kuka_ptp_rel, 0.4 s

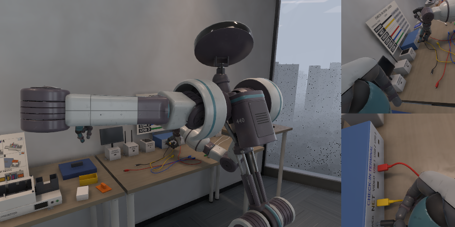R joints 48 14 -17 96 4 -90 141, 838 -203 840, 71 38 -59, -13 -75 -65, 0, tips 24 48 134, 27 67 136, 9 56 78. L joints 43 96 -25 107 128 -48 -53, 599 486 1086, 15 -10 -98, -60 78 -17, 9, tips 21 -37 153, 23 -79 155, 9 -54 93. Torso joints 481. Base. Camera -573 737 1425, 81 -55 -18, -56 -83 0

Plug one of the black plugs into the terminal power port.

R: PTP_REL {A1 0.08, A2 -0.17, A3 -0.06, A4 -0.70, A5 -0.14, A6 0.56, A7 -0.02}
L: GRIP(9.3)
